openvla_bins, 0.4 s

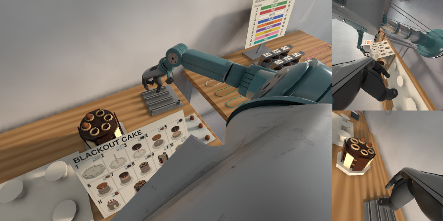R -62 -96 749, 0 61 79, -93 -28 22, 19, tips 15 24 124, 15 71 125, 7 44 74. L -539 506 221, -29 22 93, -79 50 -36, 24, tips 15 -20 124, 15 -74 126, 7 -43 74. Base. Head -48 52. Camera 1608, 0 -61 -79

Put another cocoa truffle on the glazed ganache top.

194 157 130 128 115 109 49 128 128 128 128 128 128 128 128 128 128 128 128 128 128 128 63 128 128 128 128 128 128 128 128 128 128 128 128 128 128
